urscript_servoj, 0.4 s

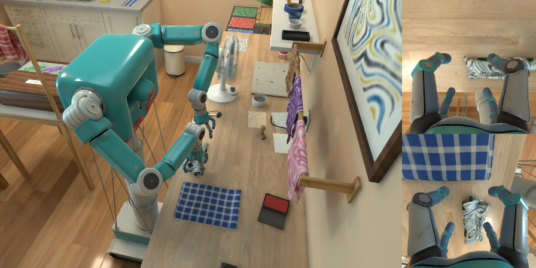R joints 41 22 -59 100 47 -98 -64, 363 -80 998, 0 0 -100, -71 70 0, 88, tips 0 -51 123, 50 0 123, 0 50 123, -51 0 123. L joints 92 33 -119 115 -119 50 69, 363 132 1021, 18 0 -98, 71 -69 13, 84, tips 0 49 123, 48 0 123, 0 -48 123, -49 0 123. Torso joints 683. Base. Camera 582 -909 2011, -16 71 -69, 98 22 -1
servoj([0.7169, 0.3778, -1.0268, 1.7453, 0.8125, -1.7123, -1.1175]) # right
rq_move(78) # right
set_thumb([0.000, -0.051, 0.123]) # right
set_index([0.050, 0.000, 0.123]) # right
set_middle([0.000, 0.050, 0.123]) # right
set_ring([-0.051, 0.000, 0.123]) # right
servoj([1.6036, 0.5760, -2.0813, 2.0139, -2.0806, 0.8759, 1.2115]) # left
rq_move(86) # left
set_thumb([0.000, 0.049, 0.123]) # left
set_index([0.048, 0.000, 0.123]) # left
set_middle([0.000, -0.048, 0.123]) # left
set_ring([-0.049, 0.000, 0.123]) # left
set_torso([0.683])
set_base([0.000, 0.000, 0.0000])

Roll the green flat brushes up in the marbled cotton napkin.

servoj([0.7189, 0.3607, -1.0356, 1.7227, 0.8043, -1.7025, -1.1176]) # right
rq_move(127) # right
set_thumb([0.000, -0.039, 0.123]) # right
set_index([0.038, 0.000, 0.123]) # right
set_middle([0.000, 0.037, 0.123]) # right
set_ring([-0.038, 0.000, 0.123]) # right
servoj([1.5862, 0.5857, -2.0730, 1.9705, -2.0014, 0.7977, 1.1097]) # left
rq_move(104) # left
set_thumb([0.000, 0.044, 0.123]) # left
set_index([0.043, 0.000, 0.123]) # left
set_middle([0.000, -0.043, 0.123]) # left
set_ring([-0.043, 0.000, 0.123]) # left
set_base([0.000, 0.000, -0.0001])
